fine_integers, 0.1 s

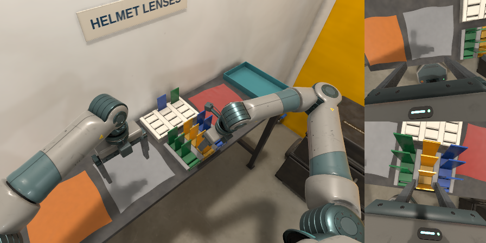R 525 -282 87, 34 0 -94, 0 -100 0, 64. L 577 41 188, 0 0 -100, 0 -100 0, 128. Base. Camera 195 137 829, 50 -42 -76, -64 -77 1
52511,-28238,8668,-30930,40,-5451,6449,57730,4105,18801,-31393,7,23,12800,0,0,0

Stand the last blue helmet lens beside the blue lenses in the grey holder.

52518,-28157,10146,-30927,41,-5460,6449,57731,4098,18803,-31396,6,16,12800,-7,1,-3
